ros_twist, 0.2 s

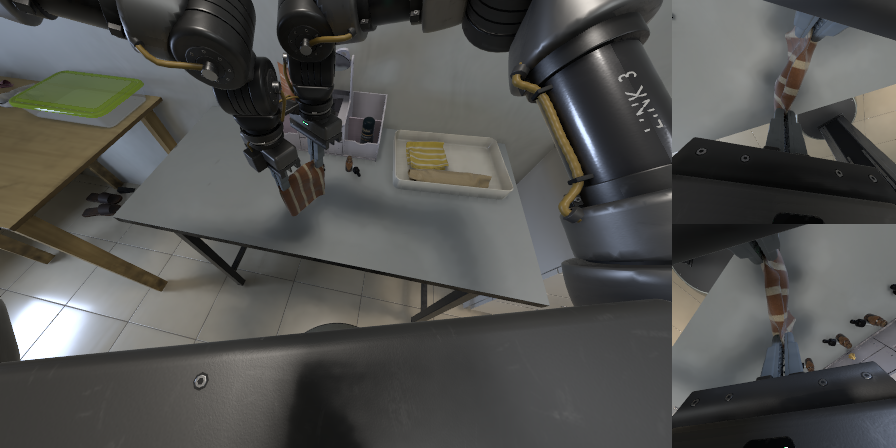R 537 3 178, -3 4 -100, 76 65 0, 4. L 473 82 178, 3 -4 -100, -76 -65 0, 3. Base. Head -5 58. Camera 119 -6 554, 53 -5 -85, -9 -100 0

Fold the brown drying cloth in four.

right_twist: {linear: {x: -0.015, y: -0.012, z: 0.010}, angular: {x: -0.01, y: -0.02, z: -0.47}}
right_gripper: {position: 0.004}
left_twist: {linear: {x: 0.018, y: 0.012, z: 0.007}, angular: {x: 0.00, y: 0.01, z: -0.48}}
left_gripper: {position: 0.000}
cmd_vel: {linear: {x: 0.000, y: 0.000}, angular: {z: 0.00}}
head: {pan: 0.00, tilt: 0.00}
